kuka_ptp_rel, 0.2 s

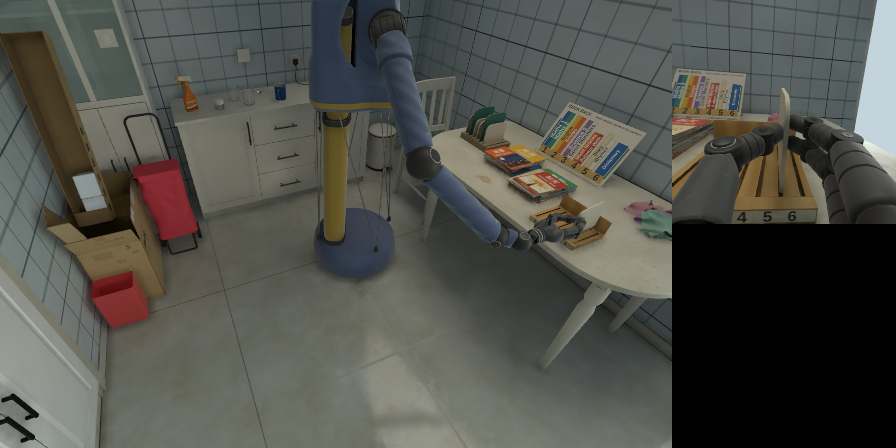R joints 17 59 -51 62 38 37 167, 840 -682 864, 92 38 10, 38 -92 0, 0, tips 0 -10 175, 15 12 178, -15 12 178. Torso joints 817. Base. Camera -89 -1807 1754, -2 77 -64, 100 3 1

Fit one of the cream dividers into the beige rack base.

PTP_REL {A1 -0.92, A2 0.20, A3 1.28, A4 0.56, A5 -2.16, A6 -0.19, A7 -1.61}
GRIP(0.4)
